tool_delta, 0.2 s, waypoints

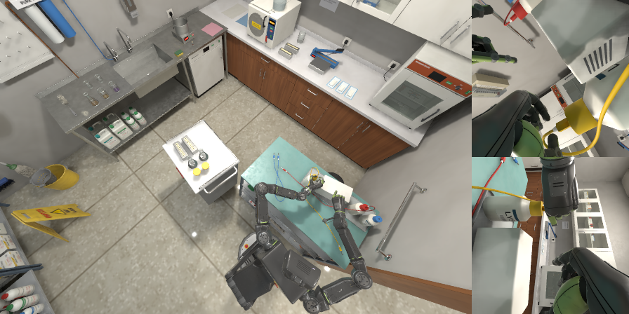R 757 1303 244, 70 60 40, -33 -23 92, 71, tips 15 -12 123, 15 104 124, 7 43 74, -10 40 66, -21 39 60. L 629 1299 421, 27 -1 96, -96 9 27, 12, tips 17 -28 107, 18 -66 107, 6 -44 74, -10 -40 66, -22 -39 60. Base. Camera 1513, 0 91 40, 100 -1 0

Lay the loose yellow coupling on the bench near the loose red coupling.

R500500500500500500501t500500500i500501499m500500500r500500499l501500499 L495499479500500500500i500500500m500500500r500500499l500500500 B500500500
